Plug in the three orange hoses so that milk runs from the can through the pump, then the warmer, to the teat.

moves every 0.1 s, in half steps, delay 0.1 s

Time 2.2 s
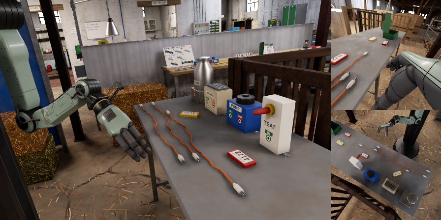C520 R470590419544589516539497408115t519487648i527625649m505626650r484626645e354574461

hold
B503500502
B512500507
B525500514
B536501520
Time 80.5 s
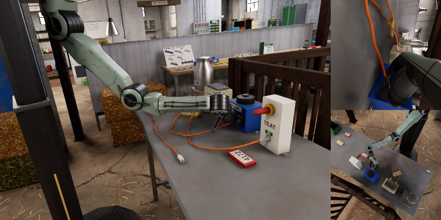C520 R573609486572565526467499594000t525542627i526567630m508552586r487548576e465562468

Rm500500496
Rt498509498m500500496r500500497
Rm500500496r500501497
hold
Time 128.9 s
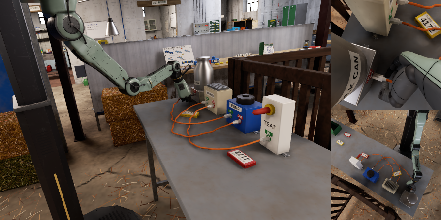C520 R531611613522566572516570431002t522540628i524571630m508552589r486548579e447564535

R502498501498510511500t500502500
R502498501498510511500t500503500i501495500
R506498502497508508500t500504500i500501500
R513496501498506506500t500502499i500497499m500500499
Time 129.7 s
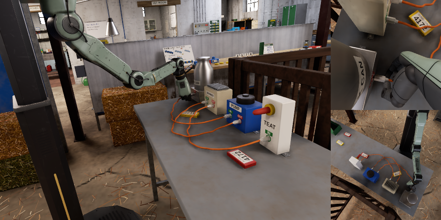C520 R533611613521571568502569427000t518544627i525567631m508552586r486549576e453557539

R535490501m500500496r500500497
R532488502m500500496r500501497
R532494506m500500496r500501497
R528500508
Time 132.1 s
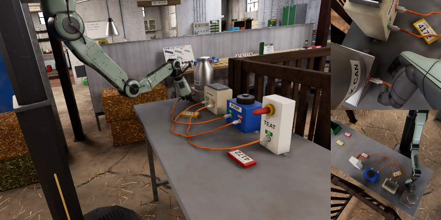C520 R531606608521565573520570432016t522532629i523581630m508552590r487548580e446567531

hold
hold
R495490492
R486478484
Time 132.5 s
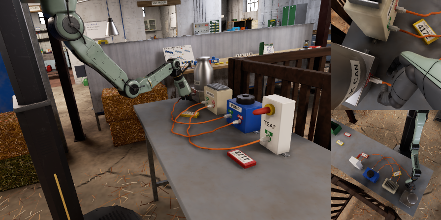C520 R531606608521565573520570432016t522532629i523581630m508552590r487548580e445568531

R470464481
R455452478
R438450482
R432452487
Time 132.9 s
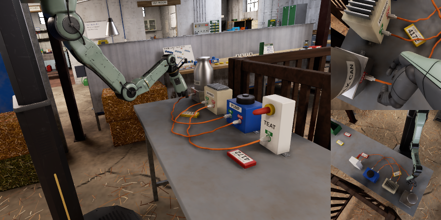C520 R521596603521565573520571432016t522532629i523581630m508552590r487548580e440572528

R434458491
R442466494
R460476496
R477486499
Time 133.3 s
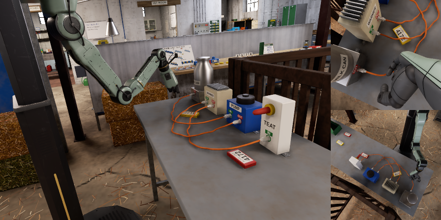C520 R509588601522564573520570432016t522532629i523581630m508552590r487548580e435575527

R488496500501500503500
hold
hold
R504498486499500494500
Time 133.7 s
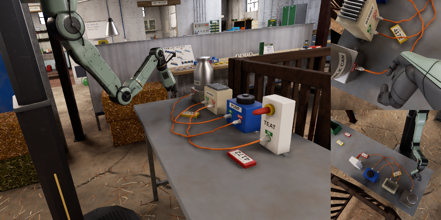C520 R507588601521565573519571432016t522532629i523581630m508552590r487548580e434575527

R508498469499502490500
R511500443495504485500
R515500421491506480500
R517500411489506481500
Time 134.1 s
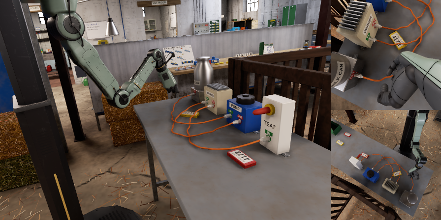C520 R510588589530564570525566429016t522532629i523581630m508552590r487548580e430579520

R519500408487508482500
R521500407486508481500
R520500409485508483500
R518500409481508485500
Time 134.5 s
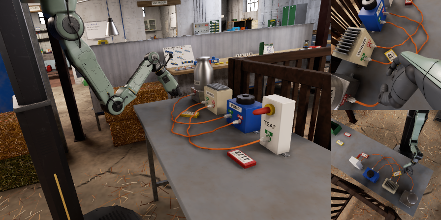C520 R515588568542567562529555422016t522532629i523581630m508552590r487548580e424583511

R518500409479510489500
R517500418477508492500
R516500430477506495500
R511502453482506498500
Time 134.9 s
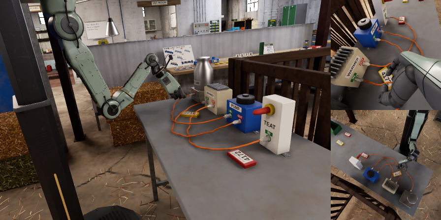C520 R519588550549573548528539412016t522532629i523581630m508552590r487548580e421585506

R506500473488504500500
R502500489
hold
R500500500
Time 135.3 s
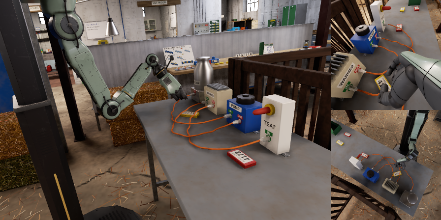C520 R520588546550575544527534410016t522532629i523581630m508552590r487548580e422585506

hold
hold
hold
hold
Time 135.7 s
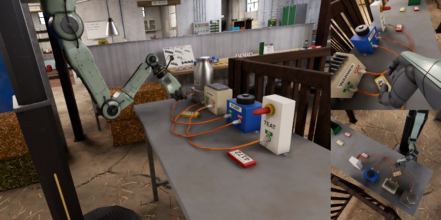C520 R520588546550575544527534410016t522532629i523581630m508552590r487548580e422585506

hold
hold
hold
hold
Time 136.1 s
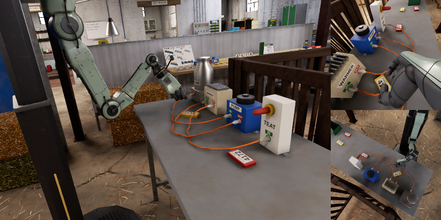C520 R520588546550575544527534410016t522532629i523581630m508552590r487548580e422585506

done
